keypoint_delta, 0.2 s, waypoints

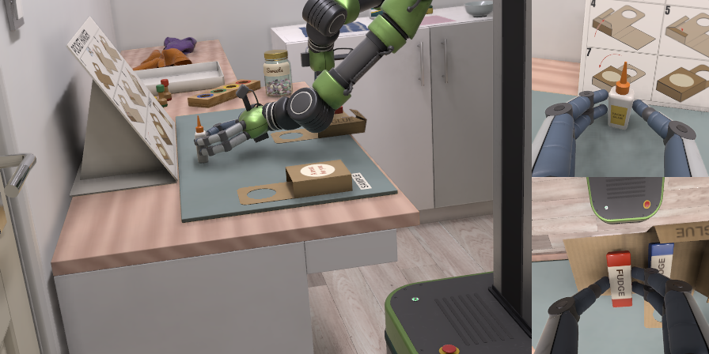R 96 445 1769, 0 100 1, 15 1 -99, 25, tips 0 -21 145, 12 21 146, -12 21 147. L -173 440 1542, -95 24 -18, -19 0 98, 33, tips 0 25 146, 12 -25 147, -12 -25 147. Base. Camera 489, -3 32 95, 100 10 0

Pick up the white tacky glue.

R506513479503499483499499513t500509497i500495499m500492498 L500500500501500492498500509t500495500i500505500m500505500 B500500500
